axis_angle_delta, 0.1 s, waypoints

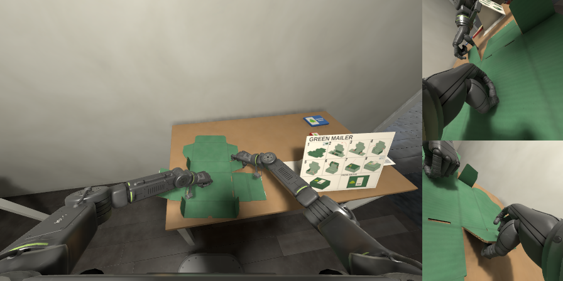R 585 -143 34, 22 30 -93, 53 76 37, 22, tips 14 15 91, 14 63 92, 5 37 62, -8 33 56, -18 33 50. L 466 23 -2, 6 -12 -99, -42 90 -14, 0, tips 15 -34 88, 16 -42 90, 5 -38 53, -9 -36 47, -18 -35 43. Base. Head 0 47. Camera 130 0 710, 68 0 -73, 0 -100 0

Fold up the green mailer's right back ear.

right position: 0.0 1.7 1.3; rotation: -0.77 0.64 -0.01 4.8; gripper: 2.2; thumb: 0.1 0.0 -0.1; index: 0.1 0.0 0.0; middle: 0.0 0.0 0.0; ring: 0.0 0.1 -0.1; little: 0.0 0.0 0.0
left position: -0.2 0.0 -0.9; rotation: -0.31 0.73 0.61 0.3; gripper: 0.0; thumb: 0.3 -1.7 -1.1; index: 0.4 1.6 -1.2; middle: 0.0 0.0 0.0; ring: 0.0 0.0 0.0; little: 0.0 0.0 0.0
base: 0.0 0.0 0.0
